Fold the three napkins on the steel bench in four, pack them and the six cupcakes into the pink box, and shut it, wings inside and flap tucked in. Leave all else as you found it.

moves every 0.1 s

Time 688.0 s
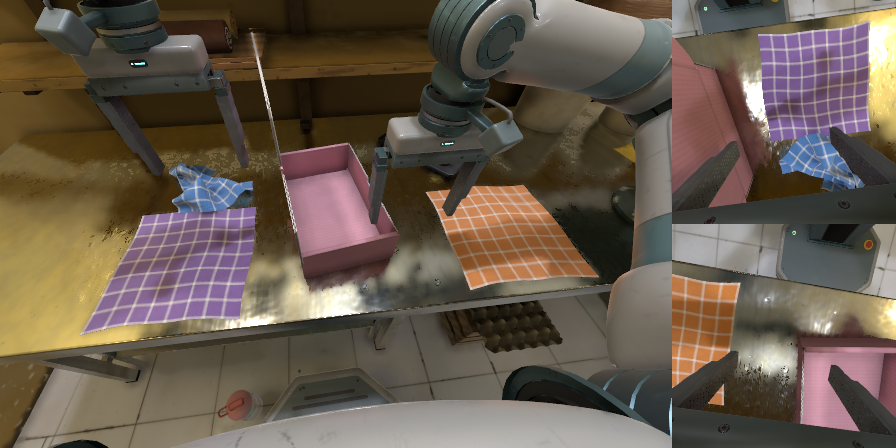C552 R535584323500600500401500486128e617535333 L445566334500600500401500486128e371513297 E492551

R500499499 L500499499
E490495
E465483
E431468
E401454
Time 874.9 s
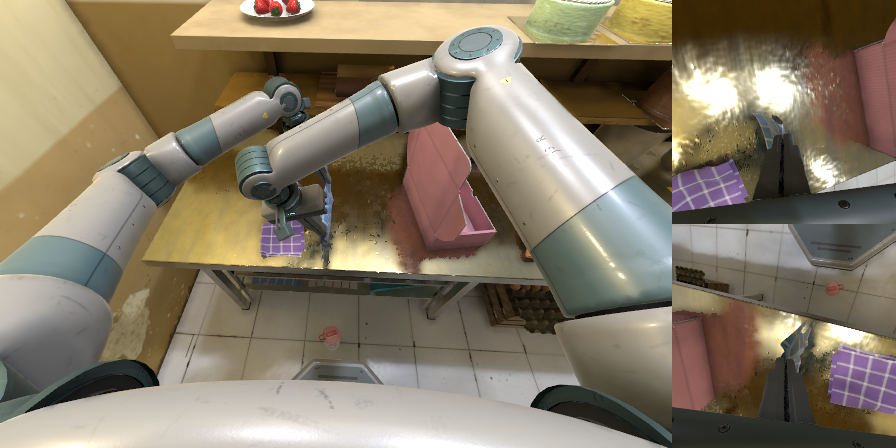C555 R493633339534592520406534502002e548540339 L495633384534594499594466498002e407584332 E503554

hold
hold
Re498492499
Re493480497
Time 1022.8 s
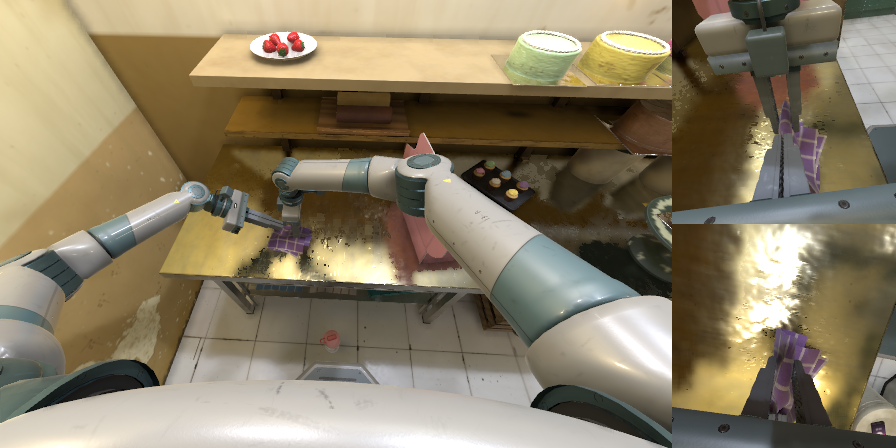C555 R467679368495600500501500400022e544584332 L456670368579561506508500400002e368604290 E503554

R491502499501500508500
R491502499500500509490
R493501500500500506490
R496500500500500504494
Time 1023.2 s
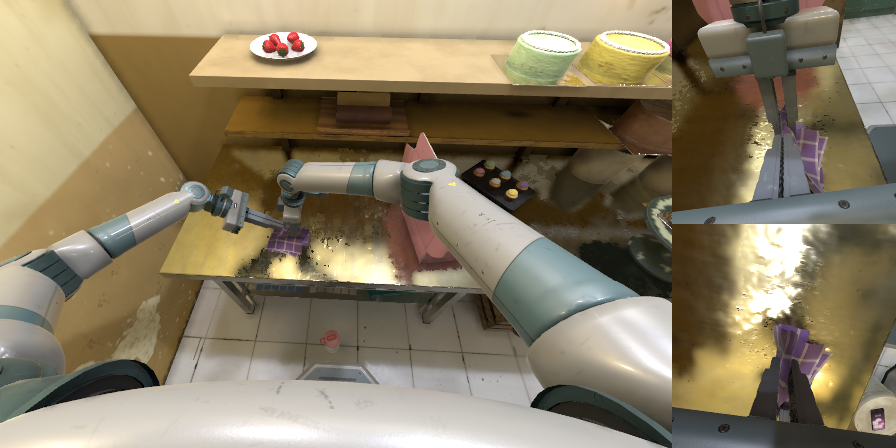C555 R464680368486599500501500400013e547587332 L456670368579561506508500400002e367604290 E503554

R498499500500500501494
R500498499
R501497498500500500495
hold
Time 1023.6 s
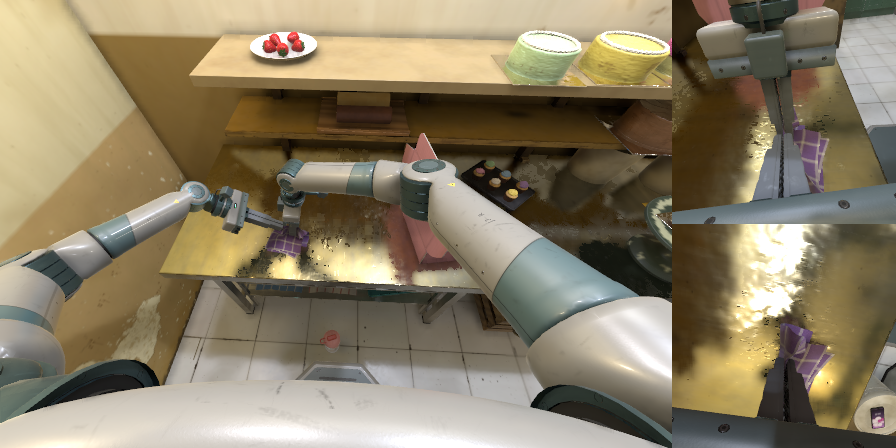C555 R464680368486599500501500400003e547587332 L456670368579561506508500400002e368604290 E503554

R501497498
R501497498
hold
hold
hold
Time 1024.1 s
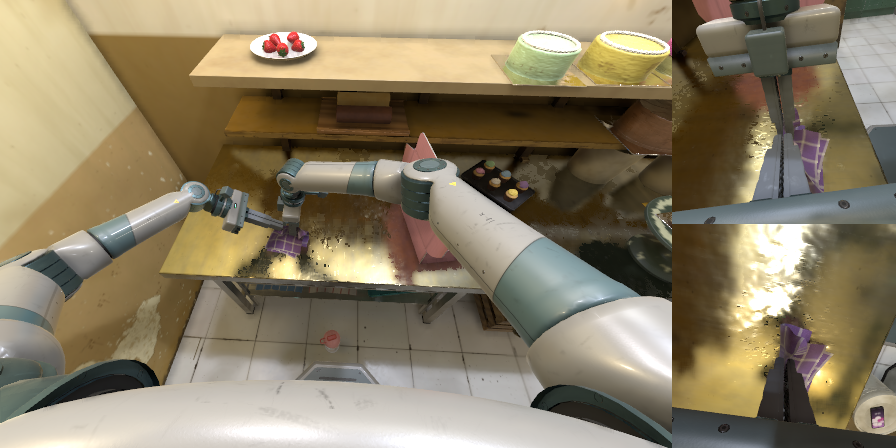C555 R464679368486599500501500400003e547587332 L456670368579561506508500400002e368604290 E503554

hold
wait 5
L501499499500500500510
L501499499500500500509
R501498499
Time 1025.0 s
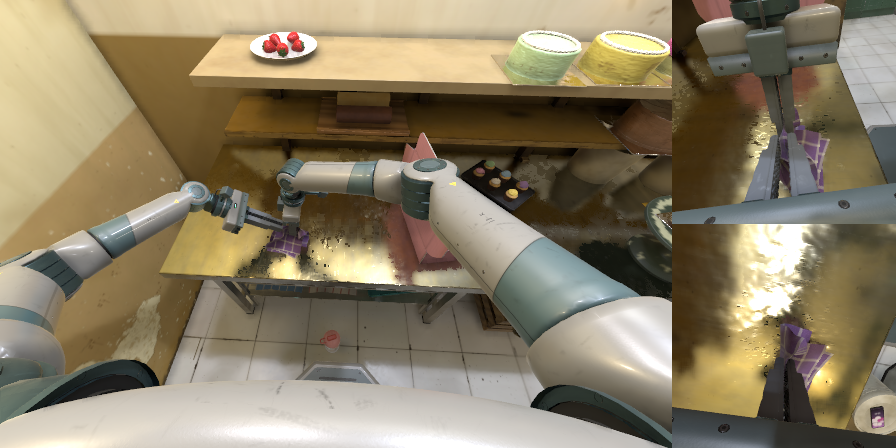C555 R464679368486599500501500400003e547587332 L456670368579561506508500400011e368604290 E503554

hold
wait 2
L500498498500500500511
R501498498
L497496499500500500514
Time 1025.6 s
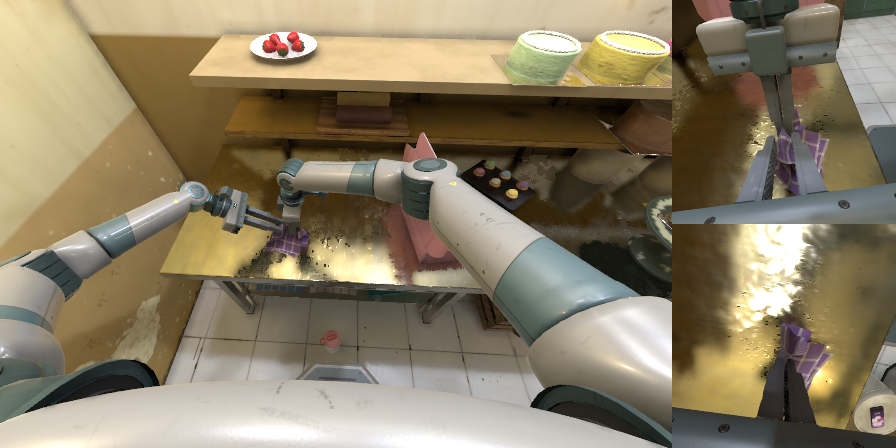C555 R464679368486599500501500400003e547586332 L456670368579561506508500400025e367604290 E503554

R502497498 L494493499
R502495498 L488489499501500501504
R503492497 L483484499
R503486493 L479482498500500500503
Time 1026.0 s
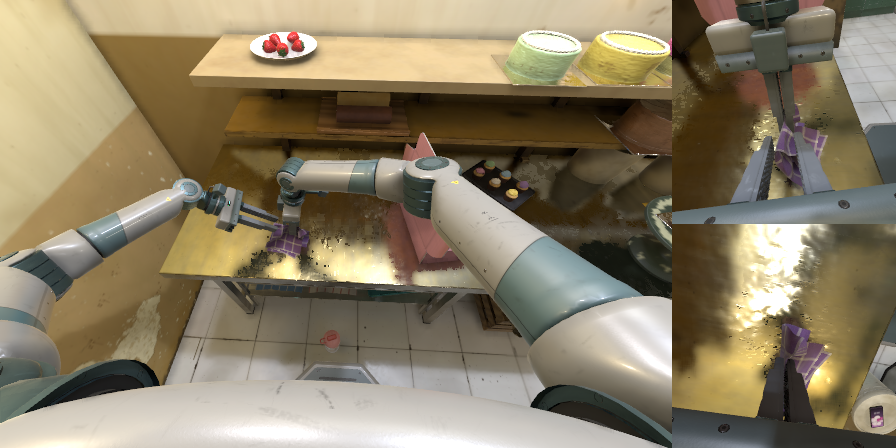C555 R464678368486599500501500400003e548586332 L451667368578562507508501400032e365602289 E503554

R503479489 L478481498
R503472485 L480483498500500500500
R503468483 L482485497500499501500
R505468481e512481507 L484487496500498503500
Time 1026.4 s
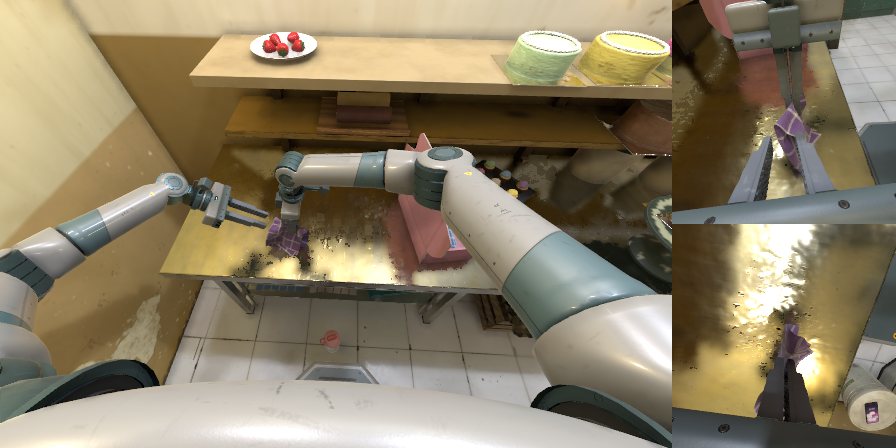C555 R465669363486599500501500400003e553582334 L444662368578562507509500400032e361598286 E503554

R505470479 L483489495499497504500
R506473476499501499500 L485490494499497505500
R508476471499503497500 L486491493498496506500
R508479469499504495500 L489492493499496506503
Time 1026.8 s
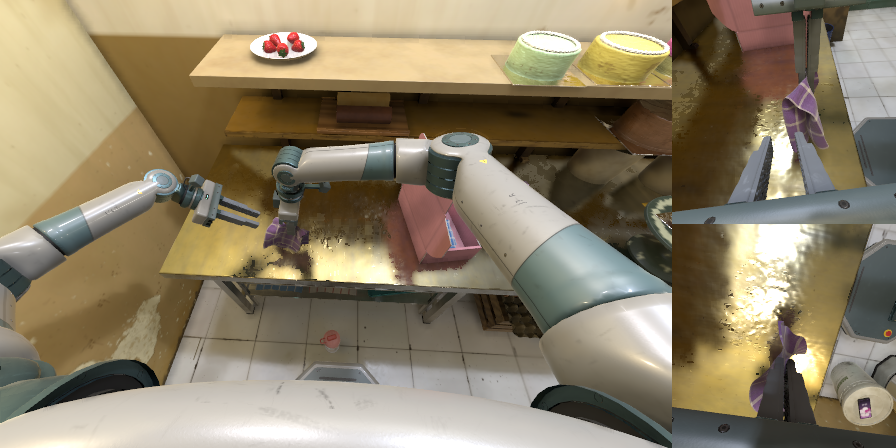C555 R467660355487599500499500400003e557576337 L439659366574567509513499401032e357594284 E503554

R509482469499505494500 L490493495499496505500
R507487476499505495500 L494496496
R505493485 L497497498
L500499498500500501500
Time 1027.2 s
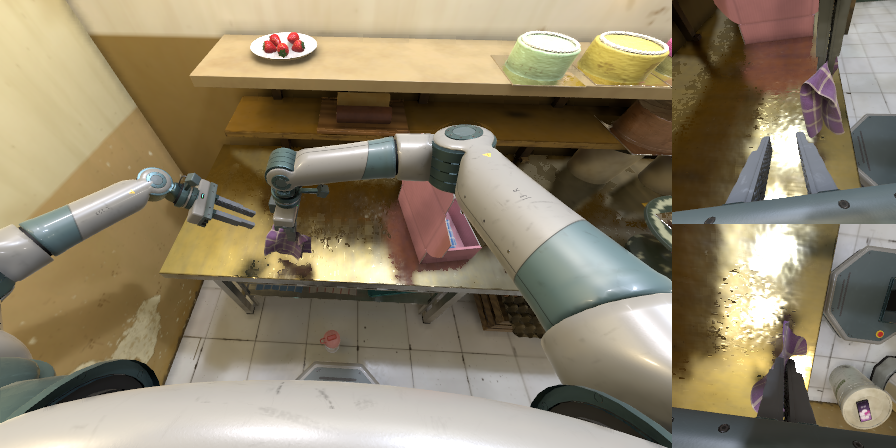C555 R469656348492600500494499400003e558573338 L436658365572569511516499401035e355590282 E503554

L501499499
hold
hold
hold
